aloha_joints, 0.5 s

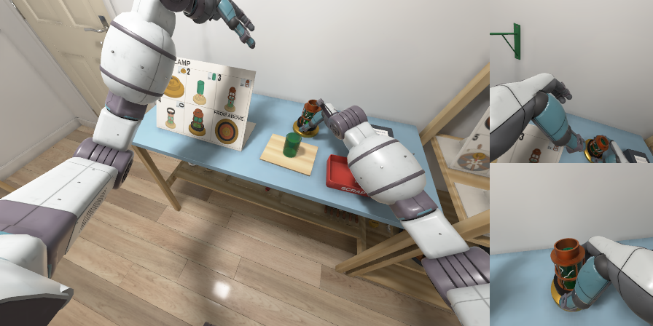R joints 71 27 -44 89 23 -55 79, 916 -65 44, 29 54 -79, 92 -39 7, 80, tips 21 9 153, 35 108 154, 8 111 155. L joints 77 33 -15 104 52 -80 65, 849 194 373, 24 -73 -64, -95 -31 0, 99, tips 21 2 153, 30 -118 155, 6 -118 154. Torso joints 423. Base. Camera 213 20 569, 60 18 -78, 28 -96 0
[1.347, 0.577, -0.257, 1.811, 0.903, -1.389, 1.141, 0.83, 0.021, 0.002, 0.153, 0.030, -0.118, 0.155, 0.006, -0.118, 0.154, 1.234, 0.478, -0.774, 1.559, 0.396, -0.964, 1.376, 0.67, 0.021, 0.009, 0.153, 0.035, 0.108, 0.154, 0.008, 0.111, 0.155, 0.423, 0.000, 0.000, 0.000]

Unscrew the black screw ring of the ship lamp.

[1.347, 0.577, -0.257, 1.808, 0.905, -1.388, 1.139, 0.83, 0.022, 0.002, 0.153, 0.030, -0.118, 0.155, 0.006, -0.117, 0.154, 1.402, 0.527, -0.882, 1.269, 1.323, -0.795, 0.391, 0.54, 0.023, 0.029, 0.152, 0.032, 0.097, 0.154, 0.009, 0.095, 0.153, 0.423, 0.000, 0.000, 0.000]
